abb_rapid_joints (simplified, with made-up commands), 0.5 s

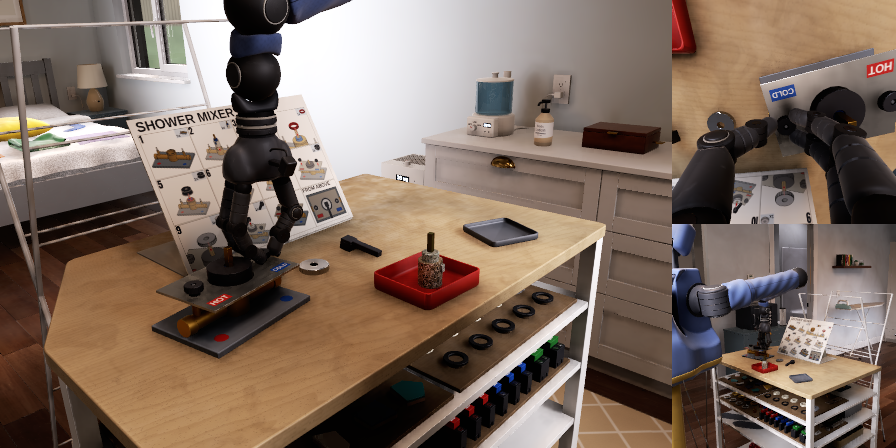R joints 100 14 -112 90 -69 10 97, 779 37 89, 1 2 -100, 36 93 3, 14, tips 0 -19 176, 15 15 178, -15 18 178. Torso joints 740. Camera 233 694 420, 50 -80 -33, -85 -52 -4
MoveAbsJ [99.6,14.1,-111.9,89.6,-69.4,9.8,96.8], v10, fine, tool0;
g_MoveTo 13.9;
Set_thumb [0.0,-19.5,176.5];
Set_index [15.2,15.4,177.5];
Set_middle [-15.2,18.4,178.1];
Set_torso [740.3];

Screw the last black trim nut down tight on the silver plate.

MoveAbsJ [102.8,13.3,-111.5,90.0,-70.8,12.9,92.3], v100, fine, tool0;
g_MoveTo 21.6;
Set_thumb [0.0,-22.5,176.5];
Set_index [15.2,21.0,177.6];
Set_middle [-15.2,21.3,178.0];
